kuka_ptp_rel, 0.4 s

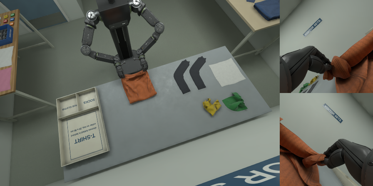R joints 63 37 -105 99 -39 -71 118, 605 -112 78, 80 5 -60, 59 4 80, 1, tips 13 30 104, 18 43 106, 3 42 107, -11 39 103, -23 39 91. L joints 67 35 -110 99 -37 -73 120, 605 101 79, 80 -6 -60, -59 4 -80, 0, tips 13 -33 105, 18 -43 106, 3 -39 106, -10 -38 102, -23 -40 92. Torso joints 709. Base. Camera 1242 -68 1187, -35 5 -93, 31 95 -7

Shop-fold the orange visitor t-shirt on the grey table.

R: PTP_REL {A1 -9.80, A2 -2.12, A3 5.73, A4 -7.18, A5 -12.55, A6 0.22, A7 3.51}
R: GRIP(0.1)
L: PTP_REL {A1 -9.61, A2 -1.74, A3 5.40, A4 -7.09, A5 -11.71, A6 -0.01, A7 2.89}
L: GRIP(0.1)
